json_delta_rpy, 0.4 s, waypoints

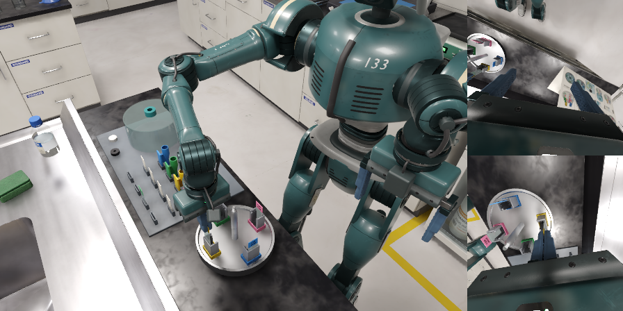R 494 -63 135, 0 0 -100, 99 -15 0, 0. L 334 249 325, 0 0 -100, 0 100 0, 110. Base. Camera 771 355 797, -49 -55 -67, -73 68 -3

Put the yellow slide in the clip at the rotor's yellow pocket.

{"right": {"position": {"x": 0.1, "y": -0.1, "z": -10.5}}, "base": {"forward": -0.4, "left": -0.3, "turn_left": 0.0}}
